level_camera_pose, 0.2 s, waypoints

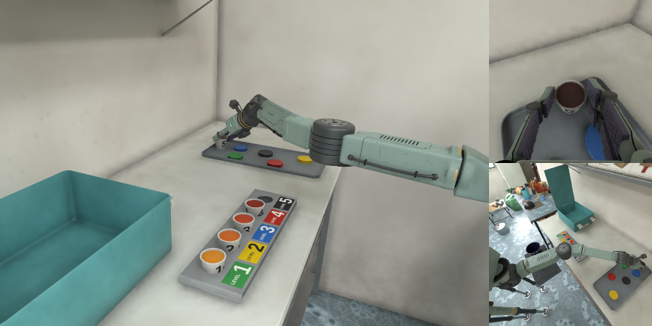R -61 409 1253, -53 60 60, 75 0 66, 47. Base. Camera 459, 2 38 93, 100 -5 0
R485602563447560560575500566047 B500500500

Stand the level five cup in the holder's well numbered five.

R485597563447560560575500566045
